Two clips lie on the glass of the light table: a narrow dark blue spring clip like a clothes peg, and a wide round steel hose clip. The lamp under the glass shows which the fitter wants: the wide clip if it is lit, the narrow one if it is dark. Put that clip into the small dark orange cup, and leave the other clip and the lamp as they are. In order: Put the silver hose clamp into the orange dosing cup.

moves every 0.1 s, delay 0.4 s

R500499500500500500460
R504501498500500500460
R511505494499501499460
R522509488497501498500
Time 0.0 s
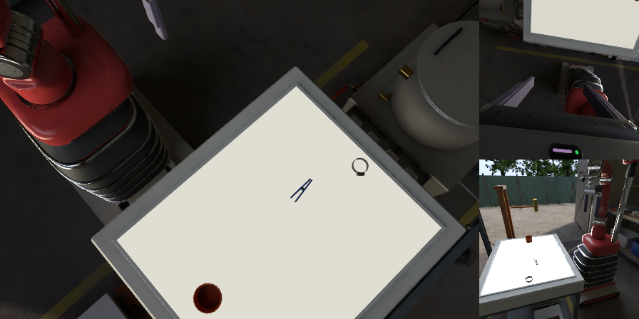C575 R474665368500600500427500432128

R531512483496501497500
R538516478495502497460
R541518477495503496460
R543519476494503495460
R544518475493503495500
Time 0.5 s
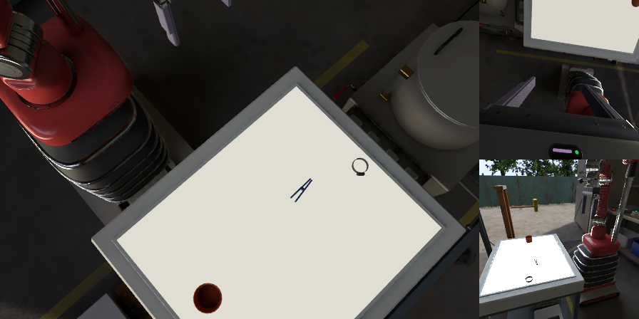C575 R483669364502600497426499433113

R544518474493503495500
R544518475493502494500
R544519475492503494500
R544519475492503494500
R544519476492503494500
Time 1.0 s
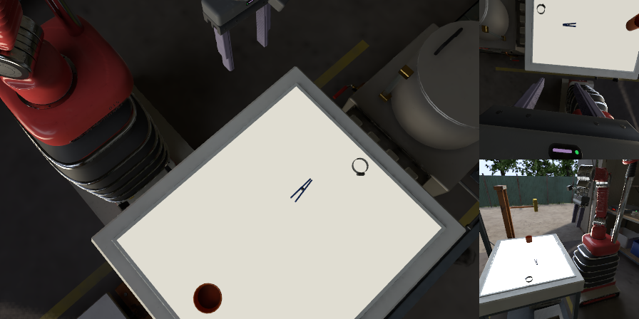C575 R504678352508599487423498437073

R543519476492503494500
R543521476492503494500
R542521476492503494500
R542522476492503494500
R542523476492503494500
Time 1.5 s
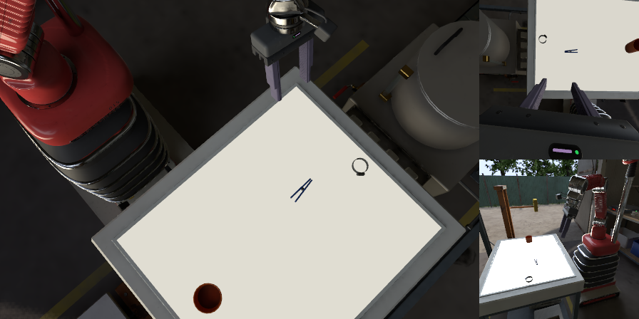C575 R530690338516595472419497442064

R541525477492503494500
R539526477493503494500
R538528478493503494500
R537530479493502495500
R535533481493502495500
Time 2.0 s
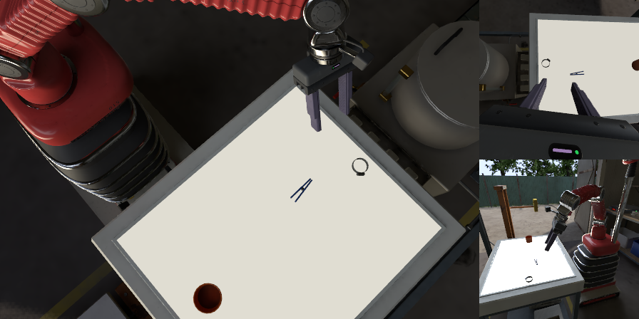C575 R553703325523588459415498447064

R532536481493503495500
R527537485494502495500
R520537489495502496500
R512531493496501497500
R506524497
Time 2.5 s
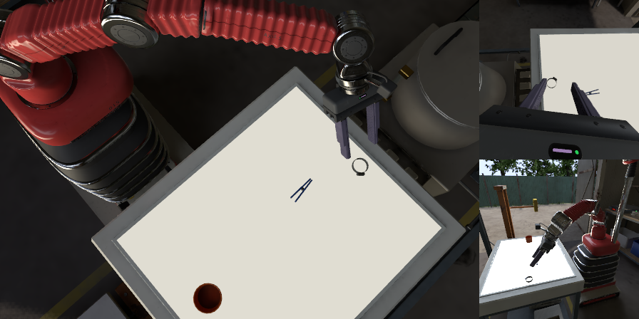C575 R572721314527581448412499452064

R502512499499500499500
hold
hold
hold
R500499500
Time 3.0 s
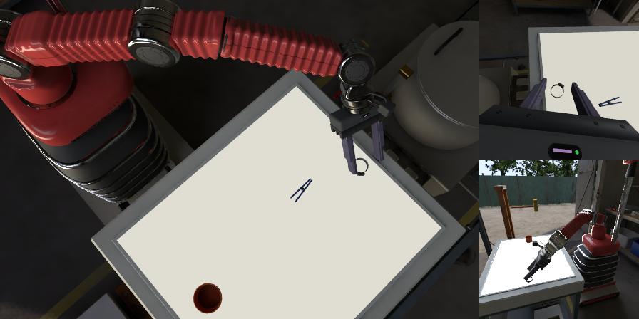C575 R578736311529577443411500454064

R500500500
R500505501
R500509501
R500512501
R500512500
R500510500
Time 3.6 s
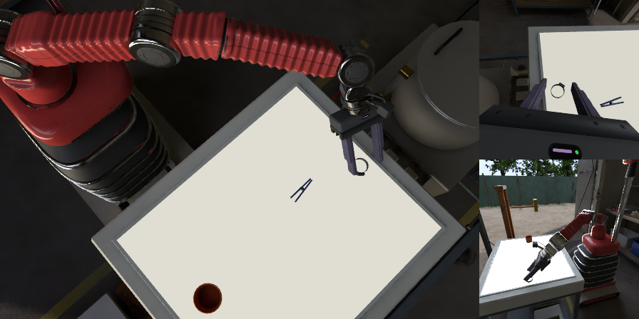C575 R578737311530577443411500454064

R500506500
R500502501
hold
R499499500
R499499500500500500460
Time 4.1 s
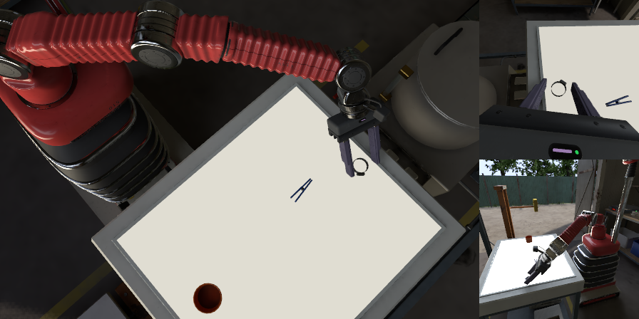C575 R578743311530577443411500454064

R500498500500500500460
R500498500500500500460
hold
hold
R500499501500500500460
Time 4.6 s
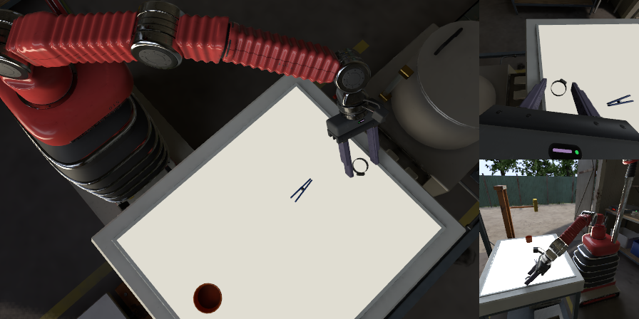C575 R578744311530577443411500454064

R500499501500500500460
R500499500500500500460
hold
hold
hold
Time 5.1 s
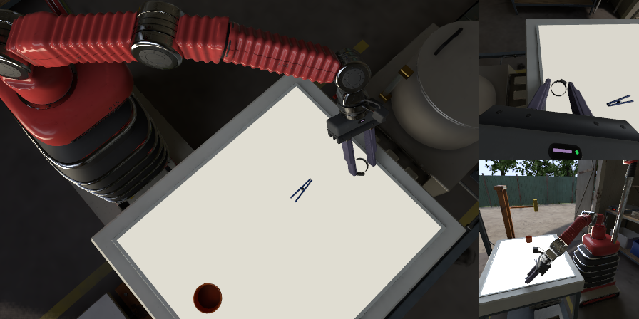C575 R578744311530577443411500454040

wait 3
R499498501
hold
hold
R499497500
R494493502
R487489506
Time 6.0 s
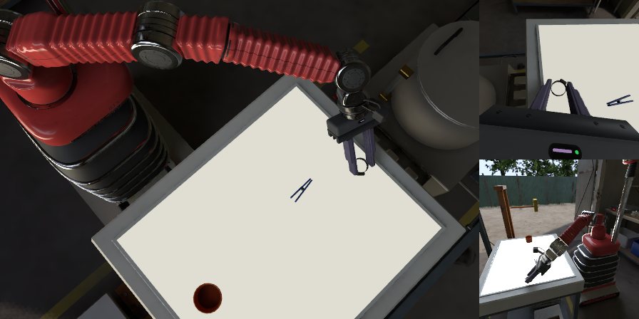C575 R578744311529577443411500454039

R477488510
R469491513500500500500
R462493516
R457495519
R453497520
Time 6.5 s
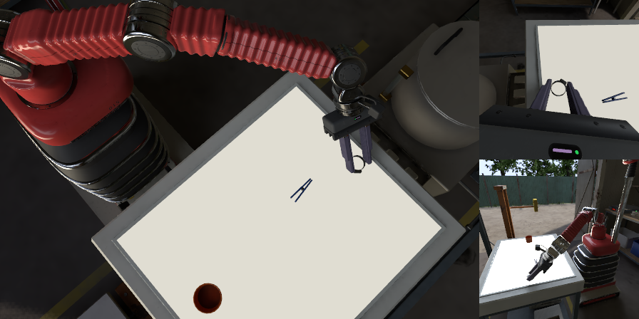C575 R573741313530577443411500454040

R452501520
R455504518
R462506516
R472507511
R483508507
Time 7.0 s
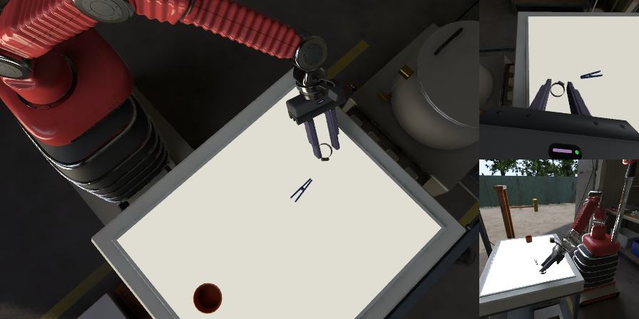C575 R550739323531576443412501453041

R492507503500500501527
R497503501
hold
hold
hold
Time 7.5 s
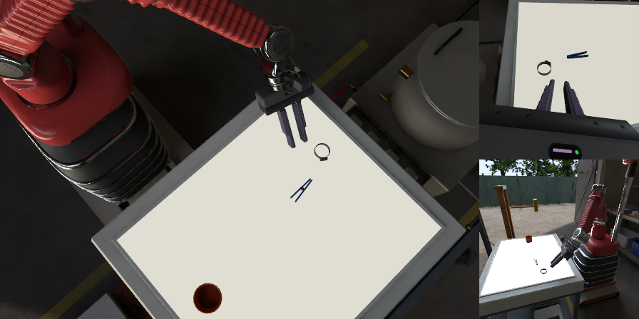C575 R536743328530576443412500453015

hold
hold
hold
hold
hold
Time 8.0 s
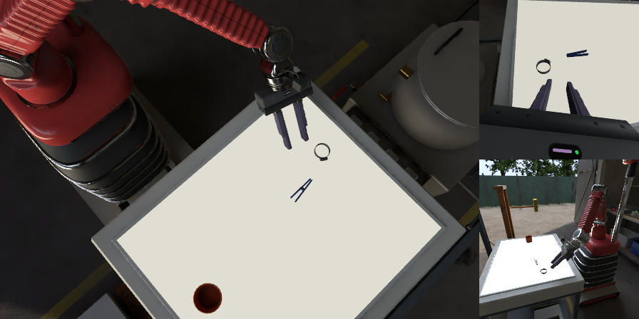C575 R536744328530577443412500453048

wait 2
R499497501503502500500
R499496501505504501500
R499494500508506502500
R498494500512508503500
R498493500514509503500
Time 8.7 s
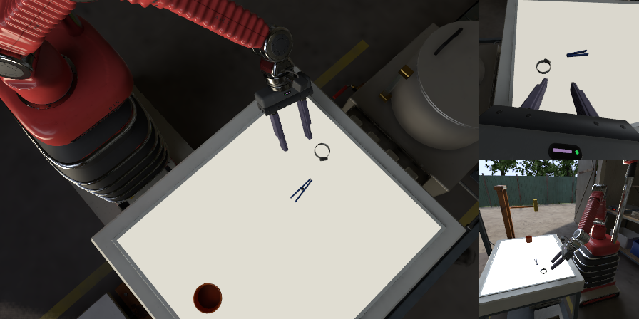C575 R536743328529577444411500454060

R498493500514510503482
R498494500515510503500
R498495499515510503500
R499495498515510504500
R499495498515510504500
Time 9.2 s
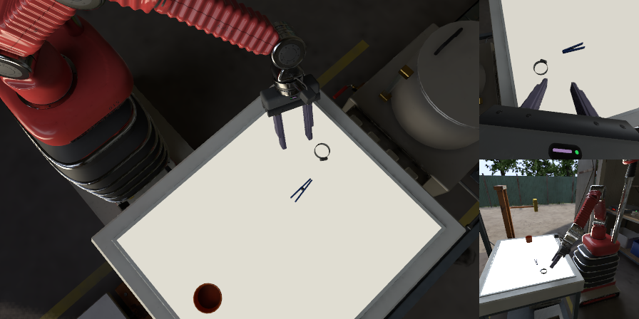C575 R535741328517589458405504469060

R499497496515510503500
R500497496515509503500
R500497496514508503500
R500498495512508502500
R500500492508505502500
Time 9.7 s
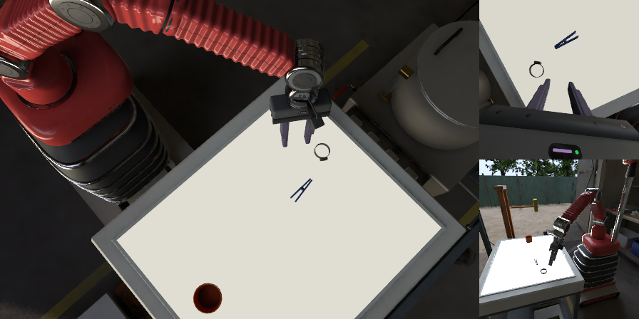C575 R535739327505598482401503488042

R500503490504502501500
R500502493501501500500
hold
hold
hold
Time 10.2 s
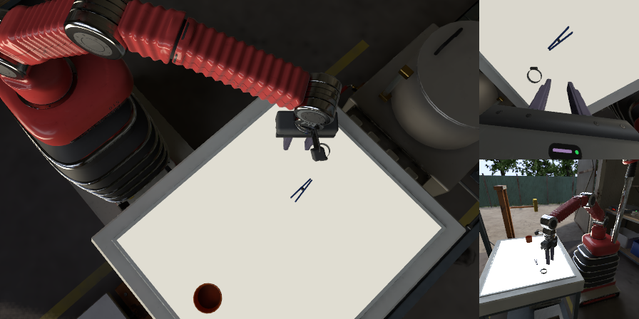C575 R535739323500600500400500499042

hold
R508498498500498499496
R517498494500496498500
R525498490500494497500
R531498488500492496500
R530501489500492496500
R526503491500494497500
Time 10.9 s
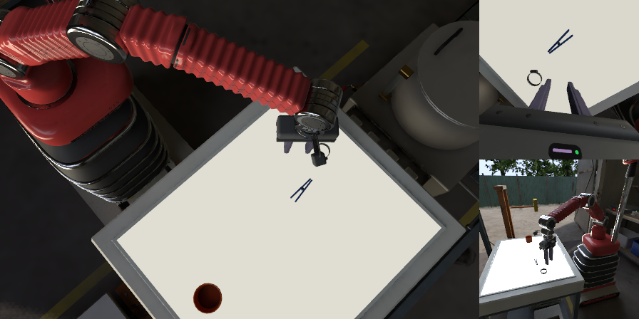C575 R538739322501600500400501498042

R520506493500497498500
R511511496
R504512498
R501510500
R500508500
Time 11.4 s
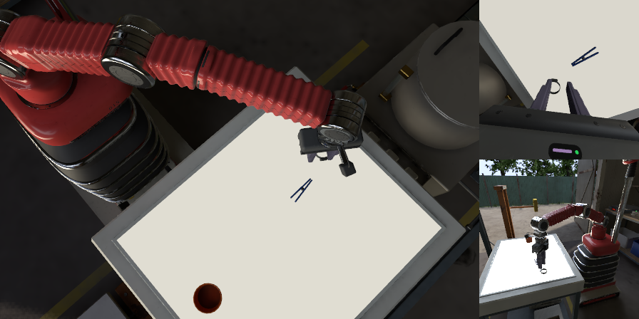C575 R552740317506600501401506486038

hold
hold
hold
R499499500500500500462
hold
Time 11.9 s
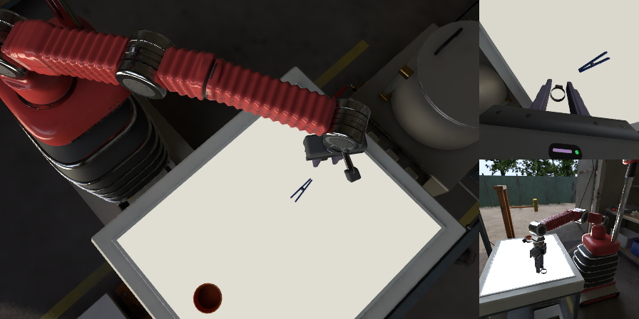C575 R554745316507600501401507486038

hold
hold
hold
hold
hold
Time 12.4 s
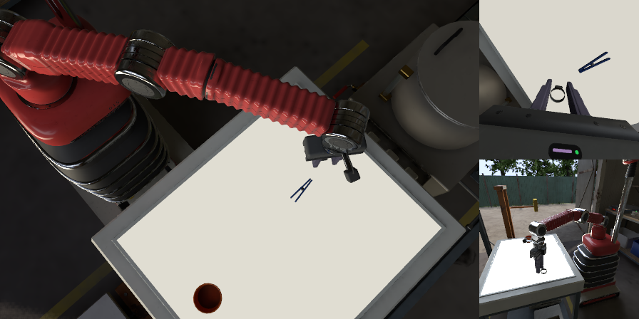C575 R554745316507600501401507486038

hold
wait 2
R498490498
R494481493498500500500
R485474483495500499500
R477472473491500499500
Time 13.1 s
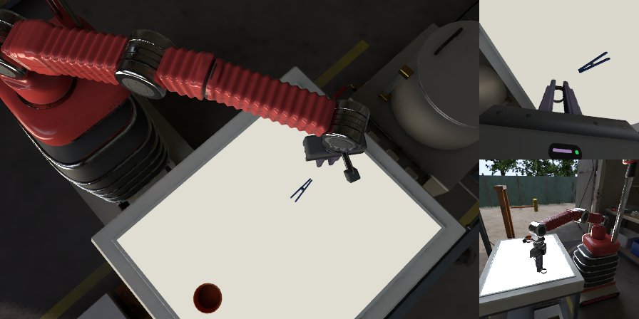C575 R554745316507600501401507486019

R470473464489500499500
R466478460487500500500
R463481457485501500500
R463483457484501500500
R463484457484501499500
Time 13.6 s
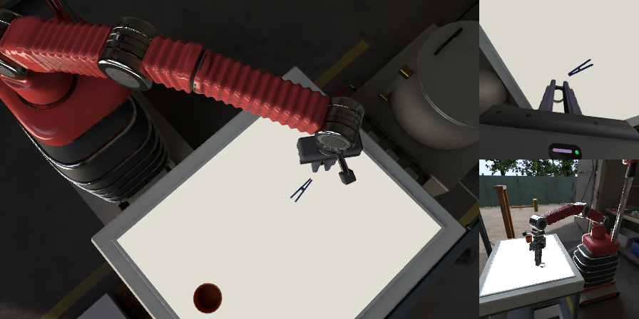C575 R547735307508599492401507485019

R463486456484501499500
R463487456483500499500
R463488455483501500500
R462488456483501500500
R462490456483501499500
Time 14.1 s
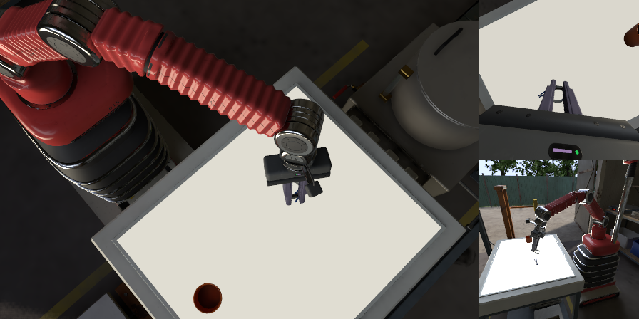C575 R528726283510593466401505485019

R463491456484501499500
R462492456484501499500
R462492456485501499500
R463493457486501499500
R465495459487501500500
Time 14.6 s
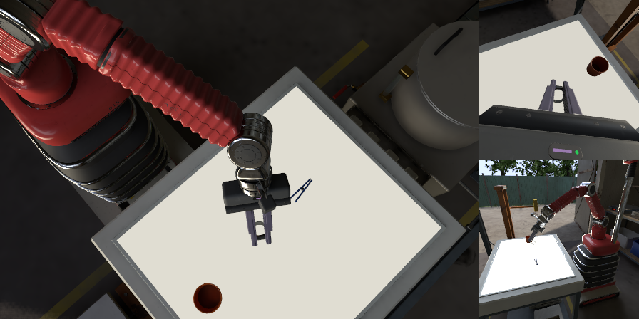C575 R508721259512578439401503484019

R468497464489501500500
R476500473492501499500
R484502482495500499500
R492502491
hold
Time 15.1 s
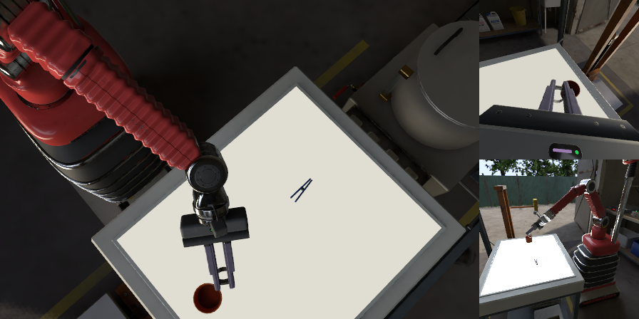C575 R488719236512561422401500485019

hold
hold
hold
R499503501
R499510501
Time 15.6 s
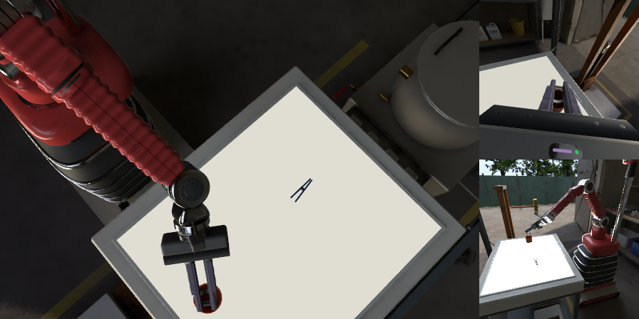C575 R483720229513556418401500485019

R499517501
R499522500
R499521500
R500518501
R500513501
R500509500500500500510
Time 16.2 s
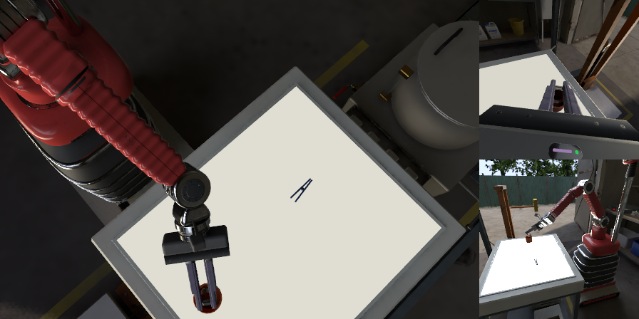C575 R482725229513556418401500485019

R499504500500500500505
hold
hold
hold
hold
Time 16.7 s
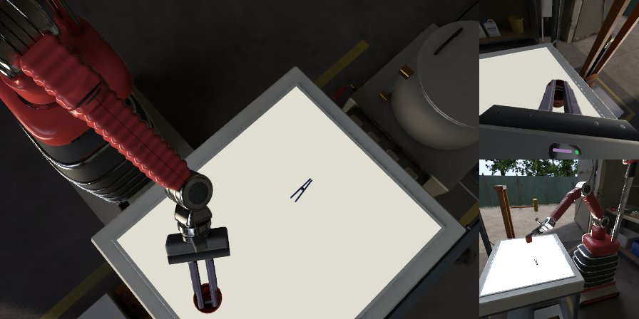C575 R482733229513556418401500485019

hold
hold
R500490500
R500480501500500500540
R499468503
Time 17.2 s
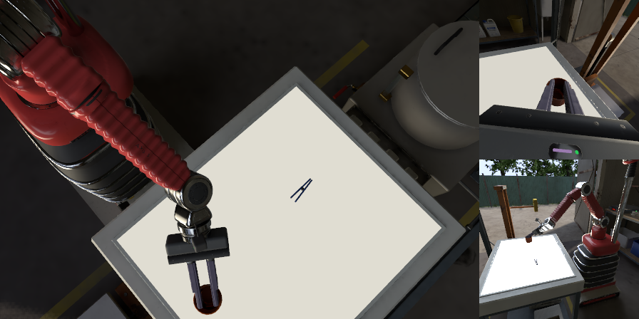C575 R482734229513556418401500485024

R498459506
R493455514
R489456521
R485462526
R484471527
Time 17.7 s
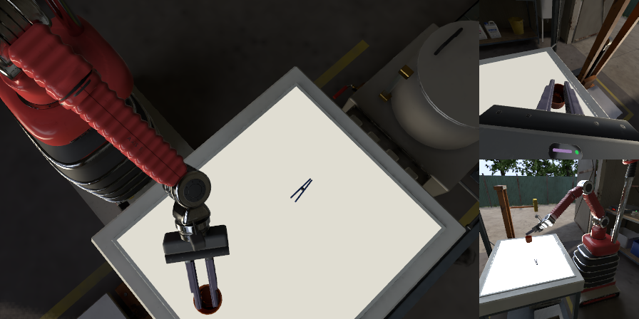C575 R482722230513556418401500485025

R486480523
R490487516
R495493508
hold
hold
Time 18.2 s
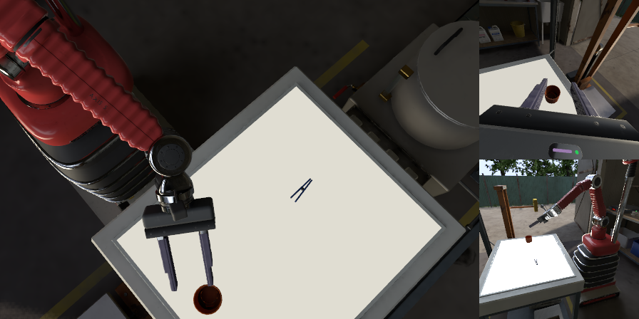C575 R475705242513556418401500485064

hold
hold
hold
R499499500
hold
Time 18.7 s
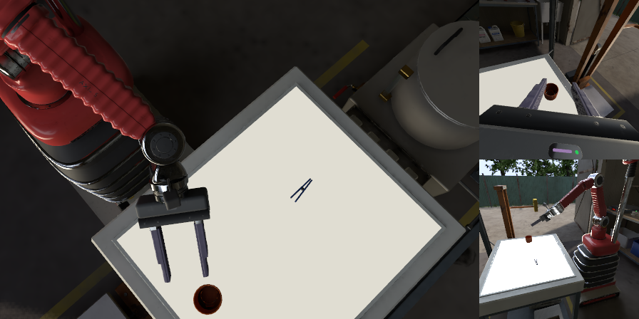C575 R473703245513556418401500485064

hold
hold
hold
hold
hold
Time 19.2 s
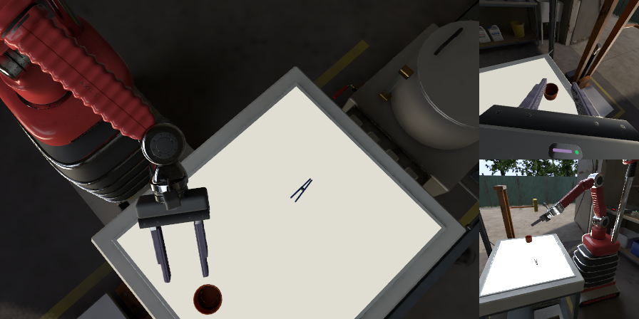C575 R473703245513556418401500485064

done
